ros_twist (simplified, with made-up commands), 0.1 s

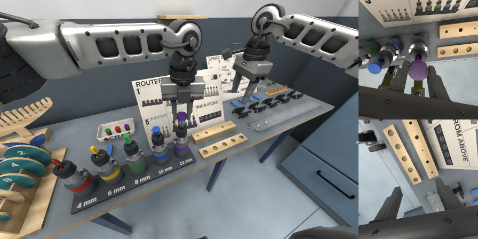R 460 -318 244, 0 0 -100, 100 -1 0, 62. L 412 -88 218, 0 0 -100, -14 -99 0, 33. Base. Camera 122 -18 464, 73 -16 -66, -21 -98 0

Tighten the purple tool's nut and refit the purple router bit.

right_twist: {linear: {x: 0.000, y: 0.000, z: 0.000}, angular: {x: 0.00, y: 0.00, z: 0.00}}
right_gripper: {position: 0.062}
left_twist: {linear: {x: 0.000, y: 0.007, z: -0.011}, angular: {x: 0.00, y: 0.00, z: 0.00}}
left_gripper: {position: 0.023}
cmd_vel: {linear: {x: 0.000, y: 0.000}, angular: {z: 0.00}}
